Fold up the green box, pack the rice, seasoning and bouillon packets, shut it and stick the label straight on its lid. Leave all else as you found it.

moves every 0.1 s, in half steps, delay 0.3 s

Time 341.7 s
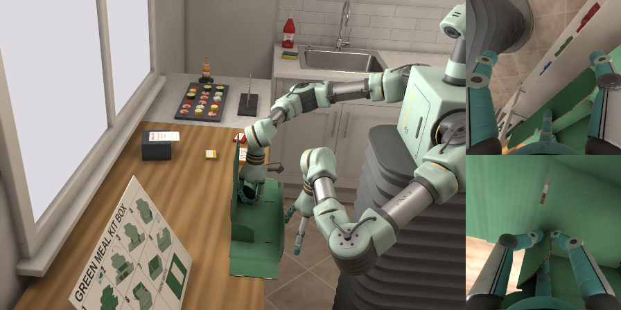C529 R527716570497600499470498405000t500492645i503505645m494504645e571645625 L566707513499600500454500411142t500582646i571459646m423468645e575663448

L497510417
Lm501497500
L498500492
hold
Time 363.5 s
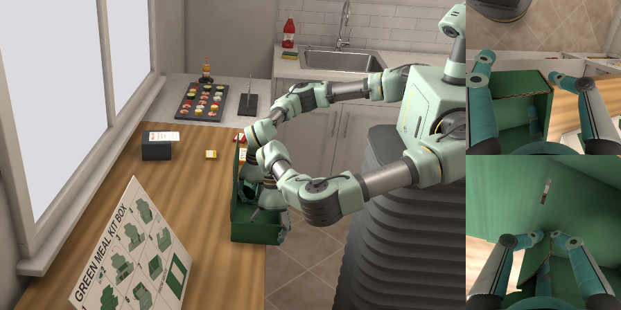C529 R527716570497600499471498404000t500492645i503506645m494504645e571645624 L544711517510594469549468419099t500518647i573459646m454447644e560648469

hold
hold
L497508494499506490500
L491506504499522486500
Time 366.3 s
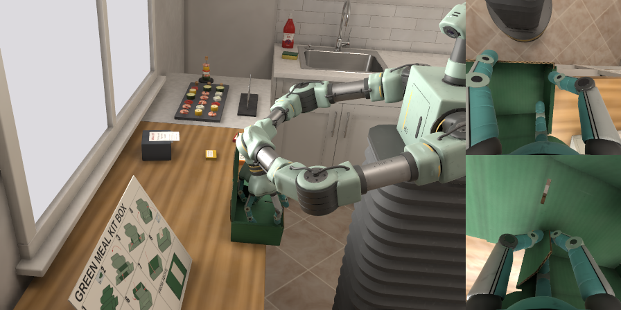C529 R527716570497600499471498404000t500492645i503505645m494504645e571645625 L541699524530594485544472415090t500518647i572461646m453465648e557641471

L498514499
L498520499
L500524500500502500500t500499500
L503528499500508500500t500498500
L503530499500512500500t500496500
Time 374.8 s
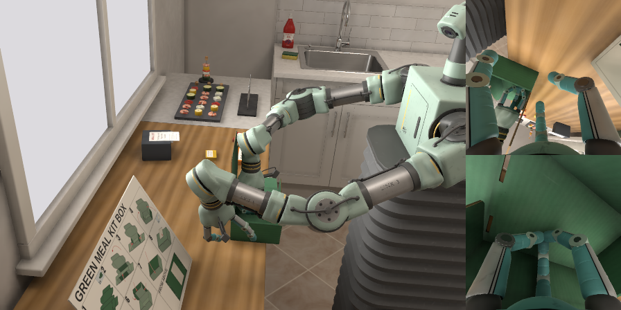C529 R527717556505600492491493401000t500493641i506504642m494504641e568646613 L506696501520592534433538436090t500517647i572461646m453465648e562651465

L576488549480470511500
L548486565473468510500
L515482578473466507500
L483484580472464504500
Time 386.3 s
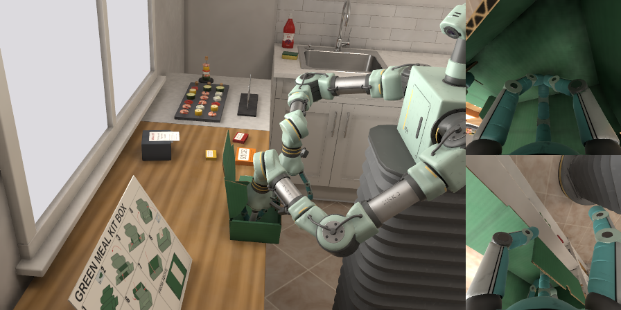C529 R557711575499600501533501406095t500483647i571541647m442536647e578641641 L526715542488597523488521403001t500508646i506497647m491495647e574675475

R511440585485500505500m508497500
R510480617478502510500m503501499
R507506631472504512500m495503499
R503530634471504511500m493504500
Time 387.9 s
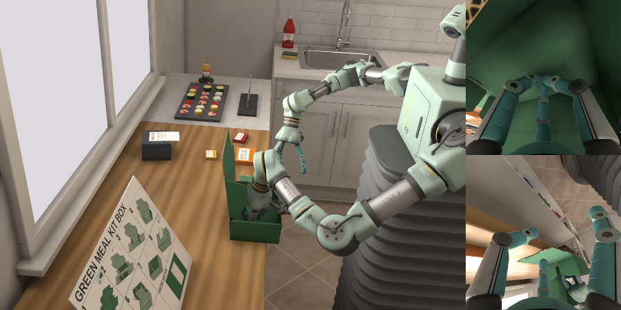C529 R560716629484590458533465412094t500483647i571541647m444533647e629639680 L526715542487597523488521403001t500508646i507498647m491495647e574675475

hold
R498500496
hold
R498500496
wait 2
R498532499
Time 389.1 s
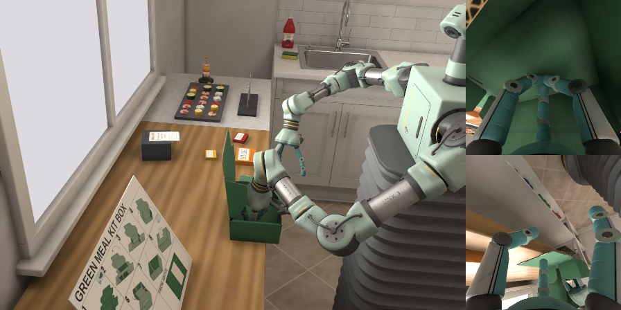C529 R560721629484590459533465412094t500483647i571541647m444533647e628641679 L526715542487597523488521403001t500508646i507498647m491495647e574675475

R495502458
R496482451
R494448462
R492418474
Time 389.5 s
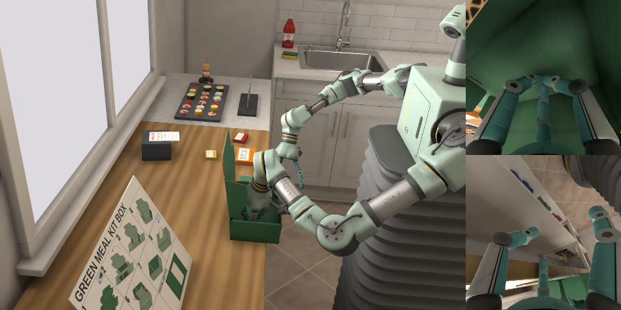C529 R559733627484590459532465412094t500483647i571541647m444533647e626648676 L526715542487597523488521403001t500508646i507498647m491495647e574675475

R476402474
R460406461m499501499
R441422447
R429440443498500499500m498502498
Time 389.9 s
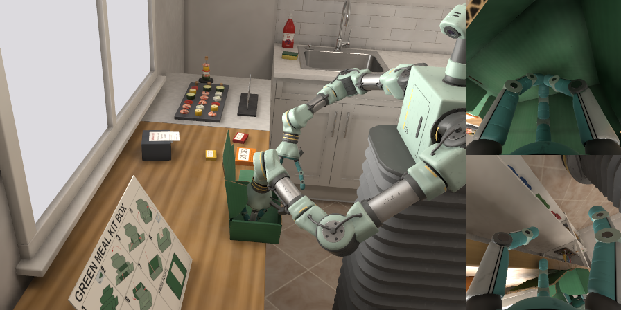C529 R559726621484590459532465412093t500483647i571541647m444532647e624646676 L526715542487597523488521403001t500508646i507498647m491495647e574675475

R445462447488506497500m497502499
R470482457473512496500m497502499
R493494464462518494500m497502500
R500496468456520495500m498501501
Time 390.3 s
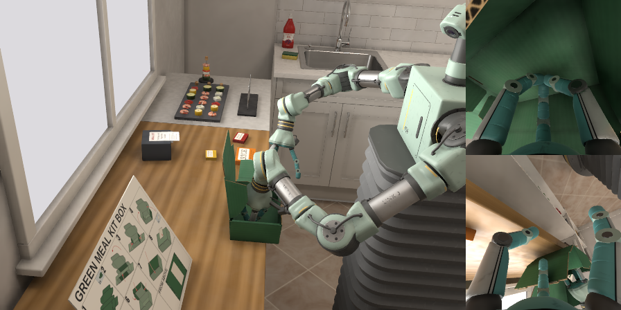C529 R551712613484589459532465412093t500483647i571541647m444532646e617643675 L526715542487597523488521403001t500508646i507498647m491495647e574675475

R501496466456520495500m499501502
R500496465456522495500m501500502
R500498465459520495500m503499501
R502498464459520495500m503500500
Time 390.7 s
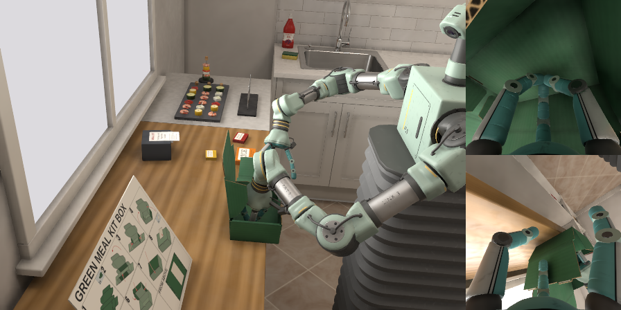C529 R547709606482581444523448418095t500483647i571541647m442533646e616646673 L526715542487597523488521403001t500508646i507498647m491495647e574675475

R501496463457520494500m502501498
R502498462461520496500m499504497
R498496460479522500500m496506496
R497494454501522505500m494507496e493482505
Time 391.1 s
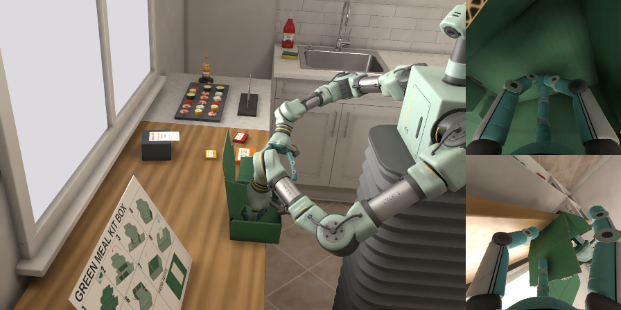C529 R547708600475565428512428431093t500483647i571541647m445531648e621651673 L526715542487597523488521403001t500508646i507498647m491495647e574675475

R495488453517522507500m493507498e473456510
R497486457521518508500m494504500e466454506
R500486465520516505500m500499503e475478499
R499490469521514503500m504495504e484506491
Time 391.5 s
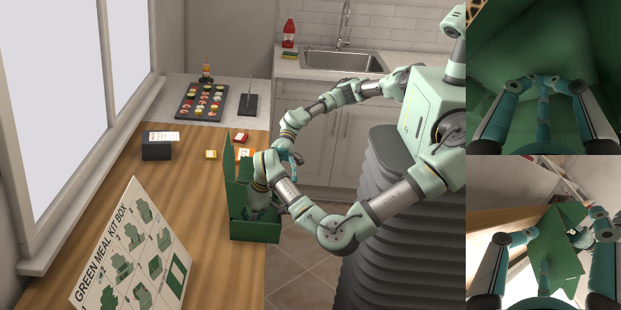C529 R547707593466554423503419442094t500483647i571541647m443534645e624654673 L526715542487597522488521403001t500508646i507498647m491495647e574675475

R496492467528514500500m505494504e484532479
R492494465534516497500m508493504
R482492467541510494500m510494502
R475492471543500490500m510498500
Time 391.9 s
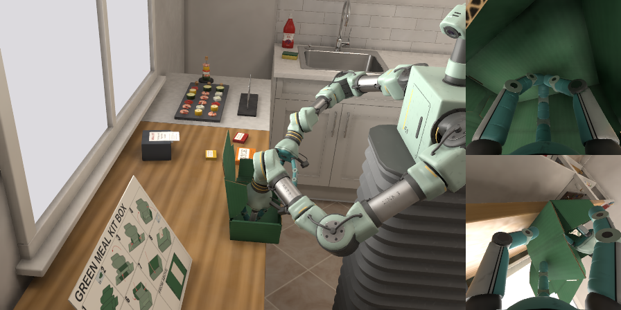C529 R547705587457561434499426432097t500483647i571541647m439535646e619649673 L526715542487597523488521403001t500508646i507498647m491495647e574675475

R468492475543490486500m504505498
R467496476542484480500m498510496
R470500476541484478500m497514497
R473502475540486475500m493518497
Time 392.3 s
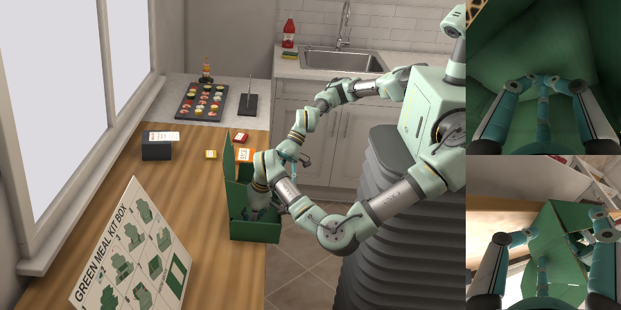C529 R545704582455575451493443418089t500483647i571541647m448527649e611654667 L526715542487597523488521403001t500508646i507498647m491495647e574675475

R476504477540490470500m490518496
R482504480540494468500m491511498
R486504485540500468500m493500501
R491504488540506468500m498487505
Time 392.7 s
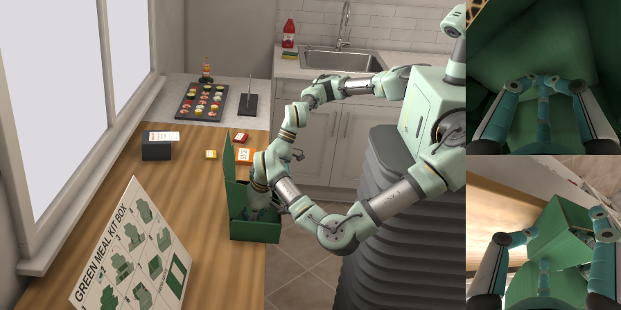C529 R540704579467589467495464407093t500483647i571541647m447535645e595648658 L526715542487597522488521403001t500508646i507498647m491495647e574675475

R493506492539510469500m502485505
R495506493538512471500
R498506496529510478500
hold
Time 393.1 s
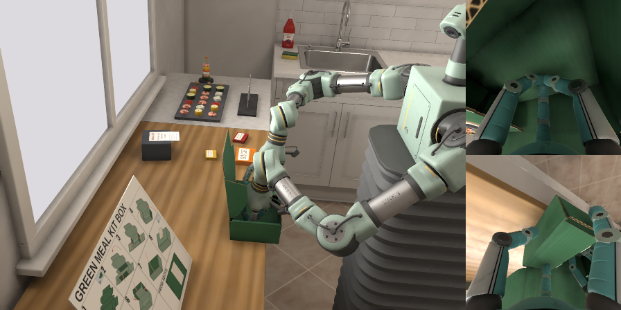C529 R538704577484598489492487401101t500483647i571541647m437543644e580640645 L526715542487597523488521403001t500508646i507498647m491495647e574675475

R501504503507504492500
R500504504
hold
hold
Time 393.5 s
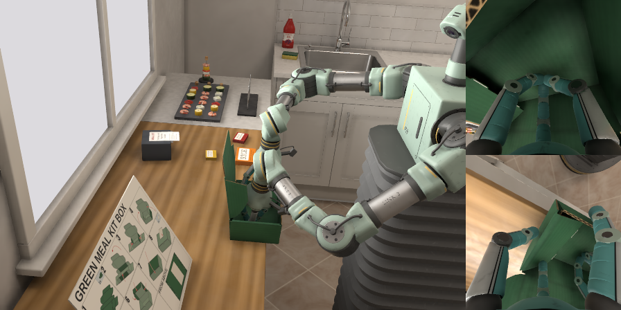C529 R538705576497600507486506401098t500483647i571541647m438535647e572634633 L526715542488596523488522403001t500508646i507498647m491495647e574675475

R498516499502496489500 L504540498
R499532495505490480500 L504544498
R507542492513492473500 L503548499
R518542492522498471500 L503552499
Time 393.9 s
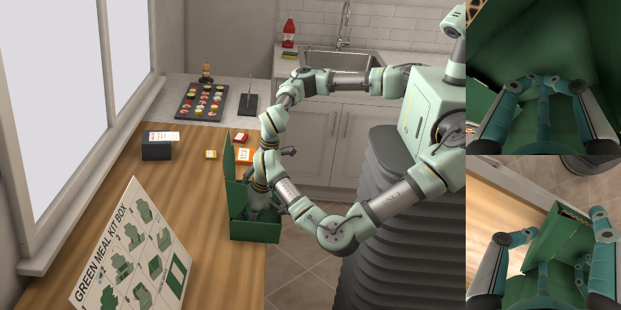C529 R538705576498600508486507401098t500483647i571541647m437535647e571634632 L526715542487597523488522403001t500508646i507498647m491495647e574675475

R524530495524510479500 Lt500503501i503495500
R523516497520518489500 Li504493500
R491498504496498502500m503495501 L496500502500500500500t500505502i504492500
Rm503493501 Lt500510505i508495503
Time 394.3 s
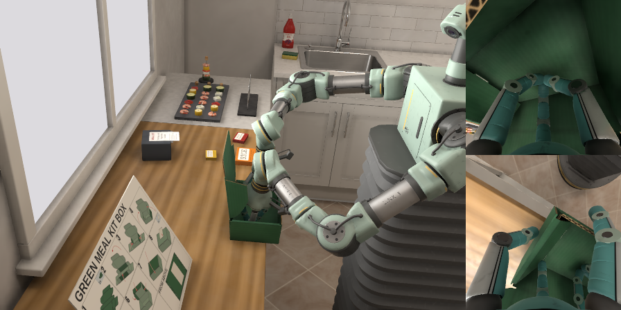C529 R540710575510599514491515402098t500483647i571541647m437533647e569636625 L526715542487596523488522403001t500508646i507498647m491495647e575675475

Rt500502499m502491502 Lt500514508i508499504m500501501
Rt500504498m501490501 Lt500514507i502503502
Rm501490502 Lt500513507i496508500
R505494499t500504498m501491501 Lt500513506i496505500
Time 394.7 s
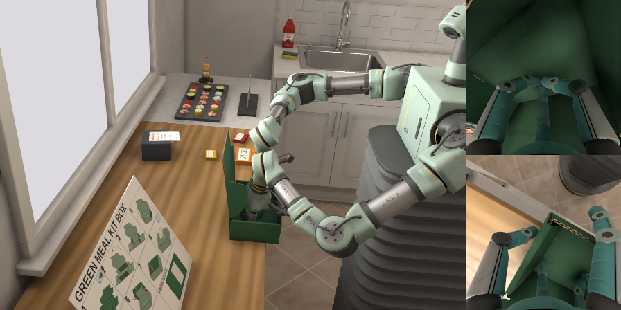C529 R540712574513598517490518402096t500482647i571541647m439532648e568636623 L525716542488597523488522403005t500507644i510490645m491495647e574675475

Lt500511505
L505512496t500509504i498500500
Rt500502499 L503524499t500506502
L503534499t500505500i499499499
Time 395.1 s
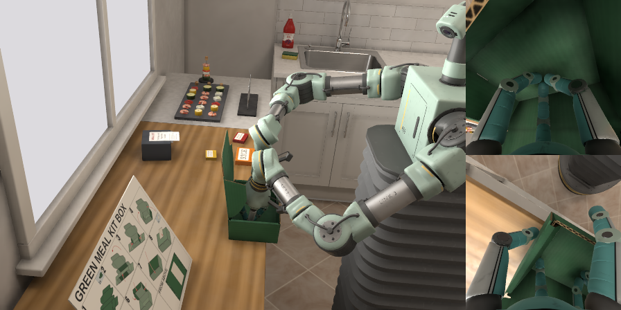C529 R540711575512598516492517402094t500484646i571541647m439526649e568636624 L525715543487596523488522403005t500511648i510496647m491495647e574675474

Rt500502500 L502544504t500504499
R503498499503506499500 L503546506t500506501
R507498500507514500500 L503544506t500508504i503500502
R513500501514522499500 Lt500508507i507500504
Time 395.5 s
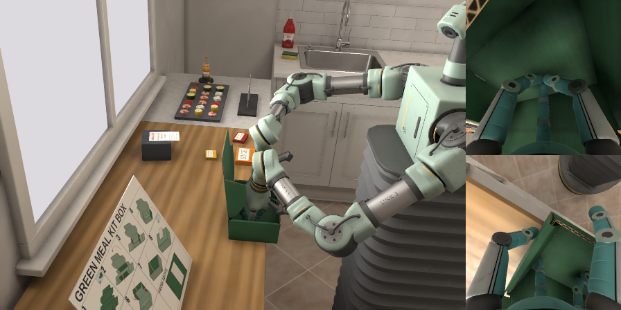C529 R540711575512598516492517402094t500483646i571541647m439525649e568636624 L525715542486596523488521403002t500508646i508495647m491495647e574675474

R518500501518526497500 Lt500504506i507502504m500499500
R520502502518528497500t500501499 Lt500501505i508503504m500499500
R520502502516530500500t500503498 Lt500503505i509505503
R520504505514530504500t500506497
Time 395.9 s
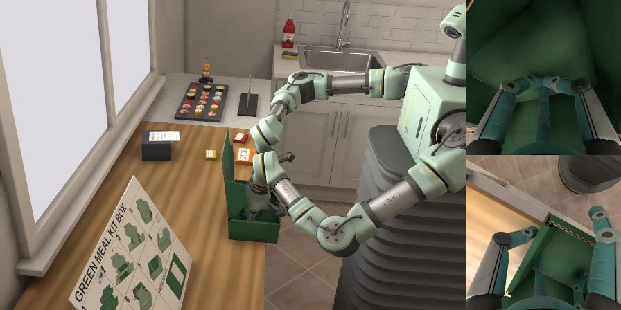C529 R541710574513597519486521403097t500482647i571541647m437527649e567634622 L525716542486596523488522403000t500507643i505495644m491495647e575675475

R521504508513532505500t500509495
R520504509510534506500t500513493 Lt500513505i503504503m501504500
R519506511512538507500t500516492 L508540498t500518506i503509502m501507499
R517506515512540507500t500517492 L508540491t500519507i502512501m501510499
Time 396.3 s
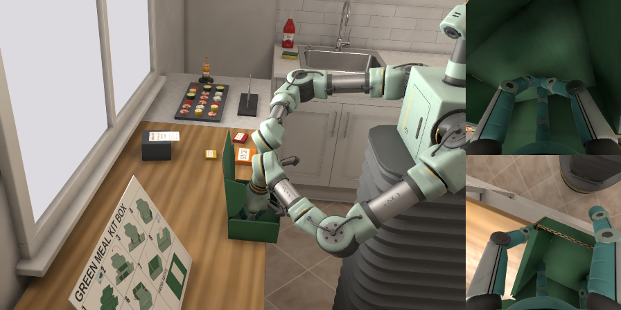C529 R544710573515595526472529409103t500479648i571541647m433534647e566632618 L524716543486596524488523403000t500502643i506493644m491493647e575675475

R513506517509538508500 L508540486t500523508i503512501m501510498
R513504514508534507500t500496503 L506540482t500526509i504511501m501510498
R513504517506528506500t500490505i500500499 L506542478t500525509i507510502m502508498
R514506520506522501500t500485506
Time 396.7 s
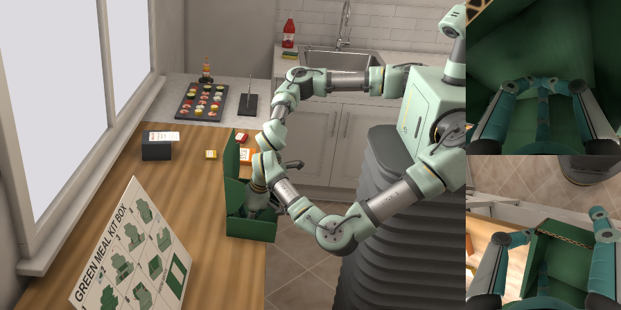C529 R547711576515595529454533417097t500487644i571541647m435536648e565629618 L524716544486596525488524404000t500505643i505495644m491495647e575676476

R511508520t500493503i500501499
R508510518504514500500t500501499i500502499
R507514516t500506498
R507514516t500505498i500501500
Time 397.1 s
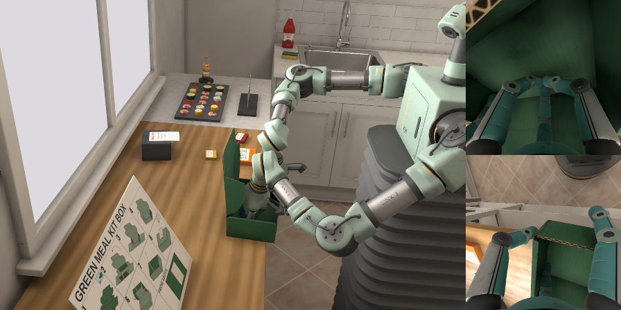C529 R548711576515595529443532424104t500479648i571540647m438546647e565628619 L525716545486595526487525404000t500507643i505496645m491498647e575676475

Ri501499501
R506512517i499498502
Ri500498501
Ri498499501
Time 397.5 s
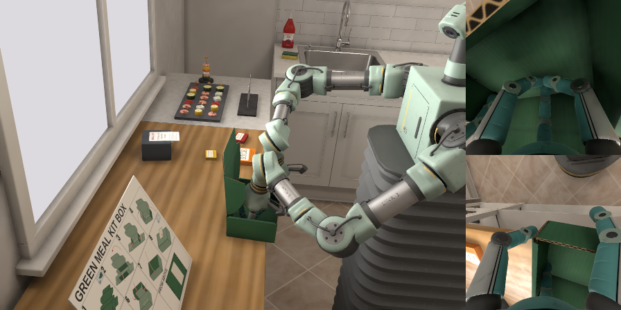C529 R548712576513595529442531425103t500481647i571542646m438547646e565628619 L525716544486595526488525404000t500507643i504496645m490499647e575676475

hold
Ri497501500
Ri497502500
Ri497503500 Lt500502505i508496503m502491500
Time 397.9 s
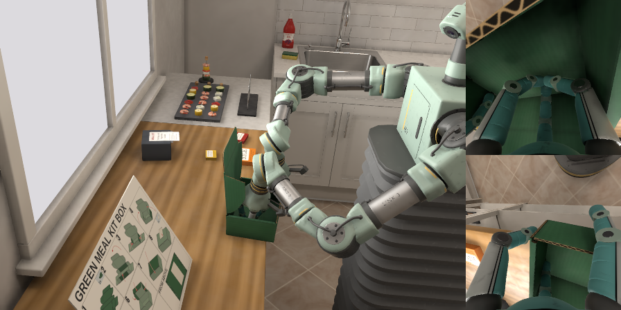C529 R549712576513595529442531425101t500482647i572540647m439543647e565628619 L525716543486596525488524404000t500508643i504497645m490500647e575676475

Ri498504500 Lt500499504i512494504m502487499
Lt500496503i513494505m501487499
R498502511501502494500 Lt500503505i517498506m502490498
R496496507494488490500 L507538495t500513508i516505505m503497499
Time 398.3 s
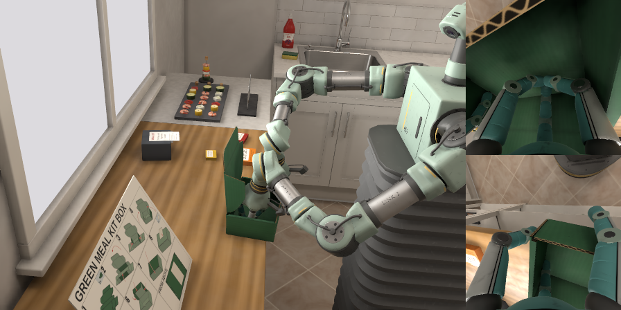C529 R549712577514595529442531425098t500482647i570540647m441541648e565629619 L524716543485596524488523403000t500507643i504497645m490499647e575675475

R492486507487478486500 Lt500524510i512507505m503505500
R490474506483474485500i502498500 L507538495
R487460506479480485500i503496500 L506538497
R482448508474486485500i502497500 L506538497t500516505i505511502m501512499
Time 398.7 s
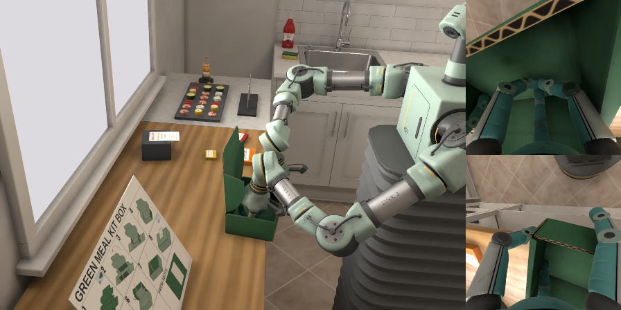C529 R549712577514595528445531423097t500482647i570543647m441536649e566629620 L524717543485596523488521403006t500498643i505488644m491485646e575675475

R485444505479502481500i500499500 Lt500515504i504512501m502515498
R496448500488516477500 Lt500516504i503512501m502515498
R506460490499532478500 L506540490t500520507i504511501m502515498
R510472483505540487500 Lt500521509i506510502m502514498
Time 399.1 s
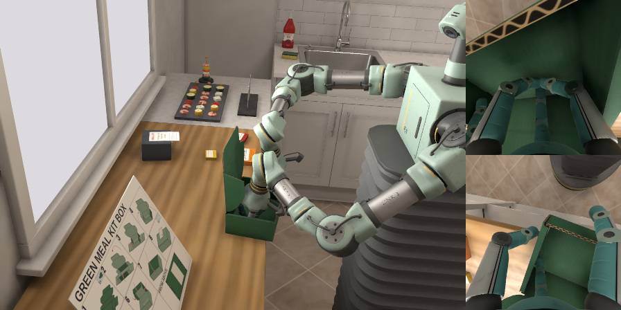C529 R547707577519596518459525412094t500482647i571540647m440525650e567628625 L524716543486596525488523403001t500502643i504491644m491490647e575676475

R510484478507544495500 Lt500514508i509509503
R509492477508546502500
R506496482507538504500
R502498492505524503500
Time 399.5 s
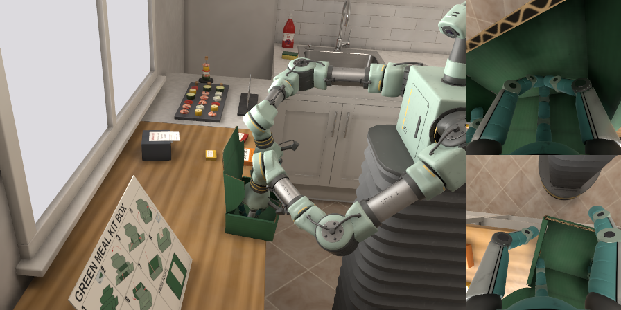C529 R547699576532594510451525417095t500482647i571540647m439528649e567624625 L525716545486596526487524404000t500509643i504498644m492497647e575676476

hold
R502500501
hold
hold
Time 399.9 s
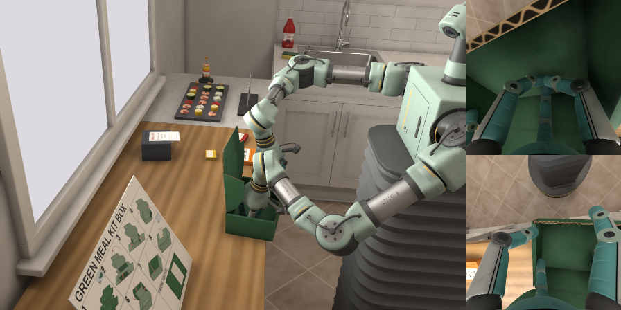C529 R548698572533594506434527430096t500482647i571540647m439529649e566621624 L525716545485596526487524404000t500508644i504497645m490501647e575676476

R501506503503504499500 L505544484
R500512504503506499500 L505544487
R500520504503508499500
R501526505501506498500
R504526505501500498500 L505544487
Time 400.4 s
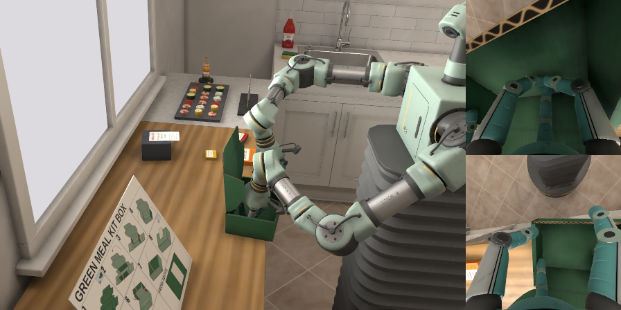C529 R548698572532594506433527431095t500482647i571540647m439529649e566621624 L525716545485596525487524404000t500508644i504497645m490501647e575676476

R506524506501494498500t500501500
R506526506501490498500
R506530506501488498500t500502500
R506532506501490498500t500502501
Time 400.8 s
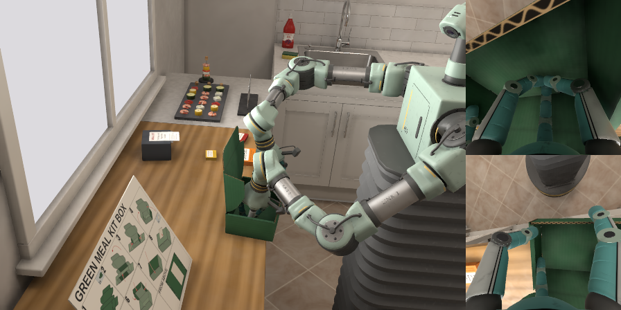C529 R548700572532595505433527431094t500482646i571540647m441527650e566623624 L525716545485596525488523404000t500508644i504498645m490501647e575676476

R506534506500490500500t500501502
R504534505500492500500
Rt500500503
hold
